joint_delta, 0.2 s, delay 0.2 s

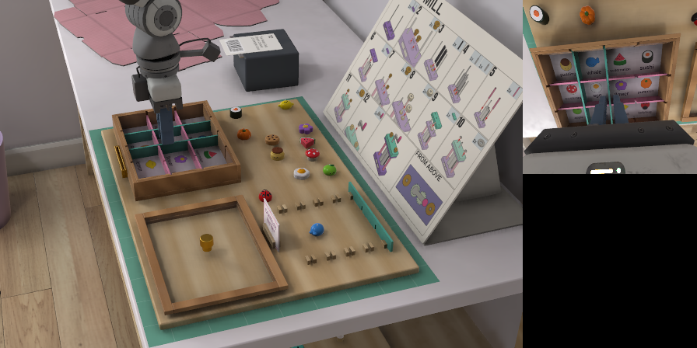R joints -17 32 116 -1 31 19, 517 133 59, 1 -1 -100, -4 -100 1, 12. Torso joints 488. Base. Camera 281 -1076 795, 26 79 -56, 95 -32 -1

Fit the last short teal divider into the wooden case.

R553511444504548572500 B500500500
